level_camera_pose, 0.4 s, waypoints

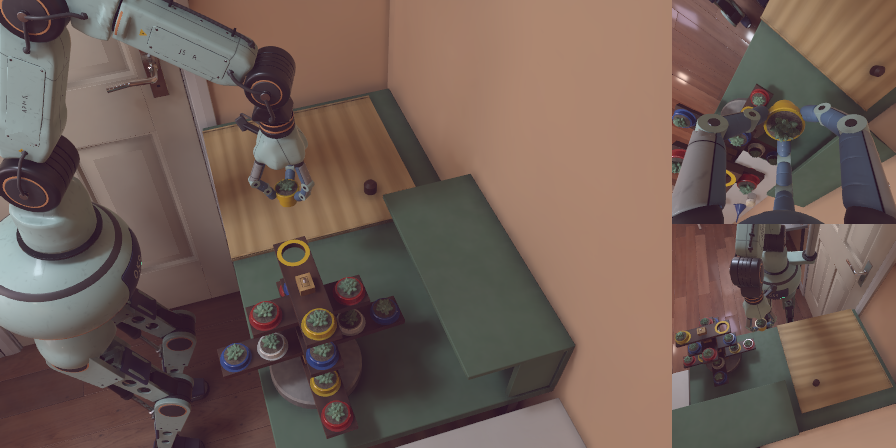R -125 850 816, 0 100 1, 92 -1 38, 40, tips 0 -28 146, 25 15 146, -24 14 146. Base. Camera 1130, -3 76 65, 100 4 0
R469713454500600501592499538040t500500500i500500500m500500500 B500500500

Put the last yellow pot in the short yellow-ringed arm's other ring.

R472702426500600501592500538026t500523489i470484483m530482482
